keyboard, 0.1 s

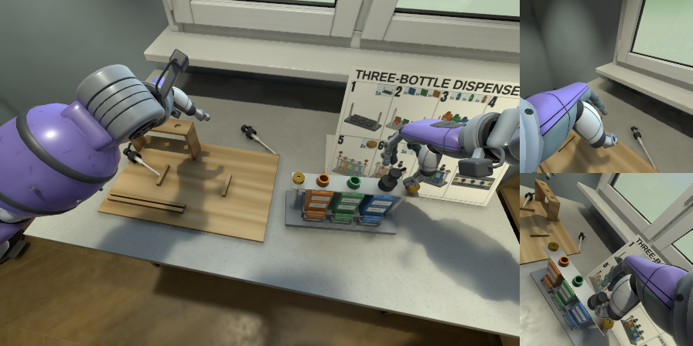R 266 367 273, 1 100 -1, -31 1 95, 38, tips 15 20 125, 24 73 126, 7 73 125, -10 40 66. L -133 327 400, 47 78 42, 67 0 -75, 26, tips 15 -18 125, 15 -75 125, 6 -43 74, -10 -40 66. Base. Head 3 54. Camera 572, 0 81 58, 100 0 0

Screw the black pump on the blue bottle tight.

R> w1 q8
